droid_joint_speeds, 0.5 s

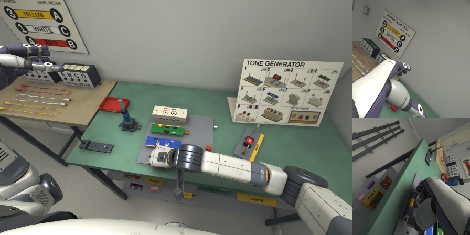R joints 43 19 -82 115 28 -62 -4, 369 107 854, 34 0 -94, 0 100 0, 9, tips 17 29 107, 18 63 108, 6 44 74, -10 40 66, -22 39 60. L joints 17 33 46 140 53 -94 77, 442 400 1247, 76 -56 -33, -61 -79 -6, 96, tips 15 12 123, 21 -106 124, 4 -106 125, -13 -107 122, -28 -104 102. Torso joints 738. Base. Camera 126 12 1446, 64 10 -76, 15 -99 0

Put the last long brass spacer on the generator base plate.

[0.03, 0.00, 0.02, 0.04, 0.03, -0.04, 0.01, 1.00, 0.000, 0.003, -0.002, 0.002, -0.004, -0.003, 0.000, 0.000, -0.011, 0.000, -0.001, -0.009, 0.000, 0.001, -0.007, 0.00, 0.00, 0.00, 0.00, 0.00, 0.00, 0.00, 0.00, 0.000, 0.000, 0.000, 0.000, 0.000, 0.000, 0.000, 0.000, 0.000, 0.000, 0.000, 0.000, 0.000, 0.000, 0.000, 0.000, 0.000, 0.000, 0.000]
